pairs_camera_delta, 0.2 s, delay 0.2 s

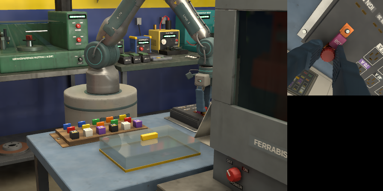R 248 52 1587, -1 97 25, 57 -20 80, 24. Base. Camera 499, 0 -97 -24

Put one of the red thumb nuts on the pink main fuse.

position x=+8 y=+0 z=-9 rotation rx=-0.7 ry=+45.8 rz=+11.1 grip=-24 | base forward=+0 left=+0 turn_left=+0.0
